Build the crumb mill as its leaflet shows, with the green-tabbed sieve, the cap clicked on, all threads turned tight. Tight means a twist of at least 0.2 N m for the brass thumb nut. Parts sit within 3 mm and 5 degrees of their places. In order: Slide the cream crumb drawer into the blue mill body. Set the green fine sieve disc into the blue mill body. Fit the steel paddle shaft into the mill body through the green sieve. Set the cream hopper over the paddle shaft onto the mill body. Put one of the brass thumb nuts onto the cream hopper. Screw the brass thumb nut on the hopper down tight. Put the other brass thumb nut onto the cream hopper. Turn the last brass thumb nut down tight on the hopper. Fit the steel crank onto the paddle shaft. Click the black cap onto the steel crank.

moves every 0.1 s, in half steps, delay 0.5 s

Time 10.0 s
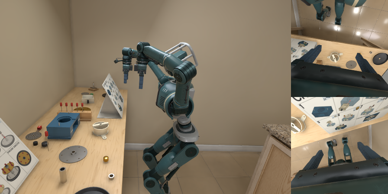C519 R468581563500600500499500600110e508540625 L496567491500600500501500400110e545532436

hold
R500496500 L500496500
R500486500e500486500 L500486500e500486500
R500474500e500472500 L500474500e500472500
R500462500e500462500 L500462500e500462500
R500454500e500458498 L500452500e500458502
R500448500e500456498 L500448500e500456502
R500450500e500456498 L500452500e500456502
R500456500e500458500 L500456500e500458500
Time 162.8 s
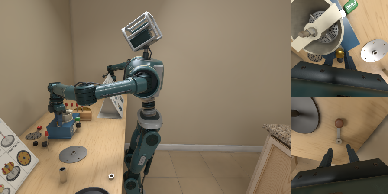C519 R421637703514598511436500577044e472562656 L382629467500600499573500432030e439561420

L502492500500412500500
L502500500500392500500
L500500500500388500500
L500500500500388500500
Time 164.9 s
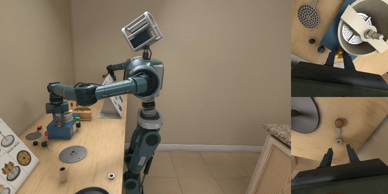C519 R421637703514598511436500577044e472562656 L382628467500600500588500547025e439561419

L498500500500534500500
L498500500500534500500
L498500500500534500500
L500500498500534500500
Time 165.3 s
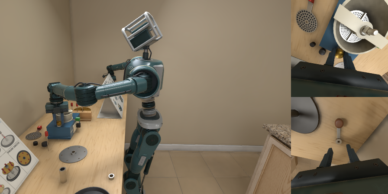C519 R421637703514598511436500577044e472562656 L382628467500600500595500531025e439561419

L500500498500534500500
L498500499500522500500
L498500499500510500500
hold
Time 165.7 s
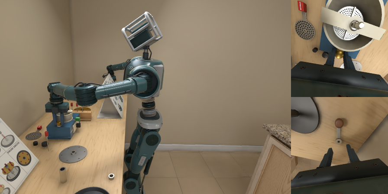C519 R421637703514598511436500577044e472562656 L382628467500600500600500505025e439561420

hold
L498500500500504500510
L498500500500504500505
hold
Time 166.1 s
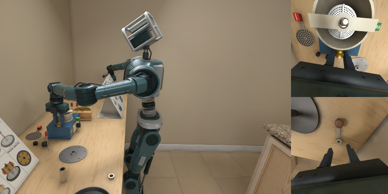C519 R421637703514598511436500577044e472562656 L382628467500600500600500492025e439562419

hold
hold
hold
R500512500 L500490500
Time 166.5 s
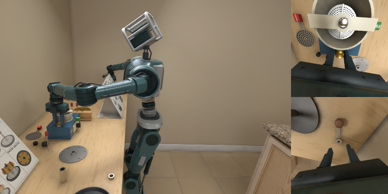C519 R420637703514598511436500577044e472562656 L382629467500600500600500490035e439561420

R501532498 L500470500
R501546498498498500500 L500454500
R502546500 L500452500
R500542500 L502468500
R500540500
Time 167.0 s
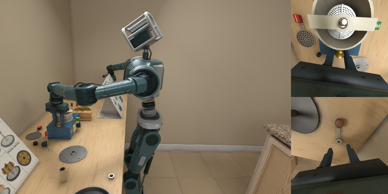C519 R420637703514598511436500577044e472562655 L382628467500600500599500489030e439561420

R500528500 L500498498
R500512500
hold
L500500502
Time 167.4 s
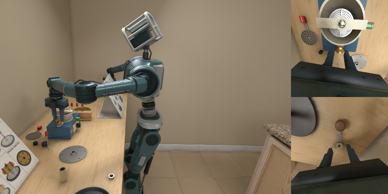C519 R421646703514599510436501576044e469566654 L382619467500600500599500489030e439557419

hold
hold
R500504500500500500460
R500504500500500500460
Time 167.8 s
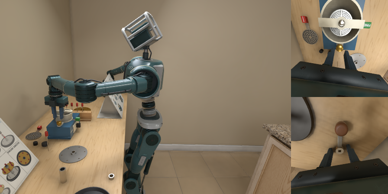C519 R421650703513599511436500576043e468567654 L382619467500600500599500490030e439557419

R502504500500500500460
hold
hold
hold
R500492502
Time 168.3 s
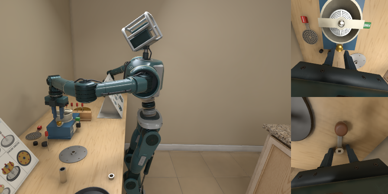C519 R421650703513599511436500577031e468567654 L382619467500600500599500490030e439557419

R500472502
R500456502
R500452498
R500464500
hold
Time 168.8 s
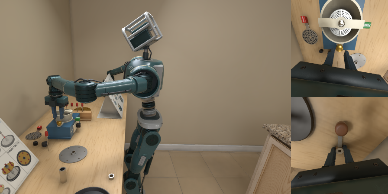C519 R421650702513599511436500576024e468567654 L382619467500600500599500490030e439557419

R500496500
hold
hold
R500500500
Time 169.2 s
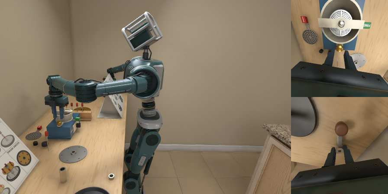C519 R421642703513599511435500576024e472563655 L382619467500600500599500490030e439557419

R498498499500498500500 L498500499500498500512
R488484485500486500500 L487500491502488501500
R475466465500472500500 L475500482507474502500
R462448446500458500500 L459500469509458504500
R452438434500448500500 L447500460512446505500
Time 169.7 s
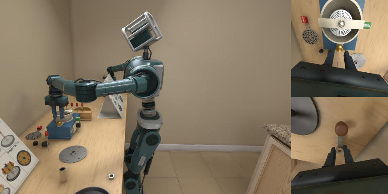C519 R421641703513599511436500576024e472563655 L382619467500600500599500490030e439557419

R446432427500442500500 L432500451516432506500
R446432427500442500500 L424504445518422508500
R444432425498440499500 L427522446517420508500
R444432423498440499500 L437542454515422509500
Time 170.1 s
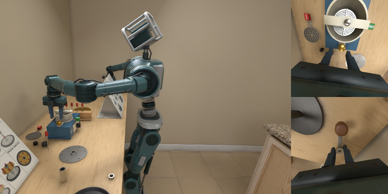C519 R417636698511599513425500567024e475560656 L378619464499600502600501503042e439558419

R444430425500442500500 L455564470513434509500
R446432425500442500500 L475574482509448510500
R447434423500440500500 L488566493506466507500e508522498
R448438416500440500500e462494487 L496548499503478505500e502514500
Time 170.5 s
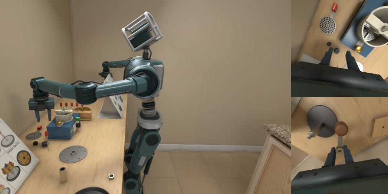C519 R406622682505598517405500530024e475558656 L364620453491599512585502552042e438561420

R453448411500440500500 L498524500
R457460402498438500500
R465474393498438500500
R470486390500440500500
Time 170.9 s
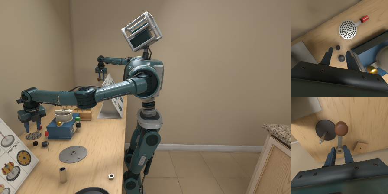C519 R394607666498599517401500486024e469558655 L356633447480597513554500584042e438567421

R476494388500440500500
R477498386498440499500
R477500384498442499500e454500474
R477502384500442500500e451496471
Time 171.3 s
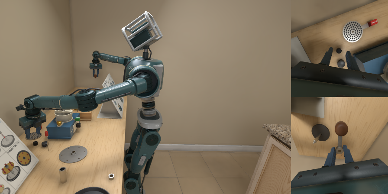C519 R384597646490599514418500443024e461557652 L356638447477597513548500588042e439568421

R479500384500442500500e448500464
R479498386500442500500
R482500387498442500500
R483502385498440500500
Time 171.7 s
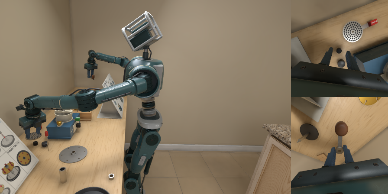C519 R378595622486599508451500413024e451558647 L356638447477597513549500587042e439568421

R487502384500440500500
R491502383500440500500
R497502383500442500500
R504504386500442500500
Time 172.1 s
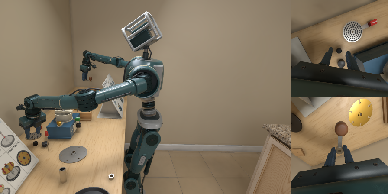C519 R374595597483599502492501400024e440559639 L356638447477597513549500587042e439568421

R510506384500440500500
R512506384500442500500
R512506385498442500500
R514506385498440499500
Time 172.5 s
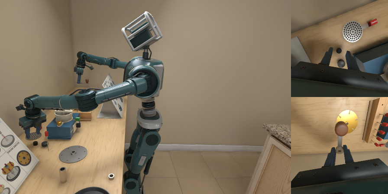C519 R371596572484599494536500407024e429560626 L356638447477597513549500587042e439568421

R514508385500440498500
R514506385500442500500
R514506385500442502500 L500500500
R514506385500442500500
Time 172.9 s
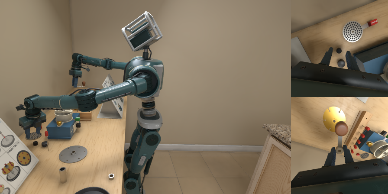C519 R373597544489599488576500435024e420560612 L356638447477597513549500587042e439568421

R513506387500442500500
R513506387500442500500
R514506391498444500500
R514508400498448500500
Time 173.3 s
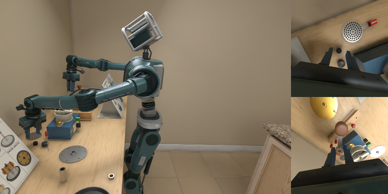C519 R376599522495599484595500469024e415560592 L355638447477597513549500587042e439568421

R508518434500464502500
R502528467500482502500
R498522492
R500508500
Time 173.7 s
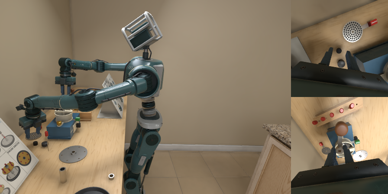C519 R379600498503599484599499512024e415558568 L355638447477597513549500587042e439568421

hold
hold
R503510503
R506518507498502499500
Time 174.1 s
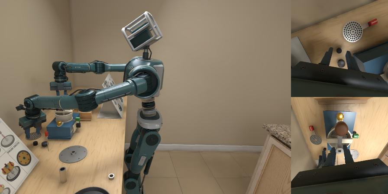C519 R380605486506599485594500533024e418559557 L356638447477597513549500587042e439568421

R505520505
R500516502
R500516500
R500518500 L500500500
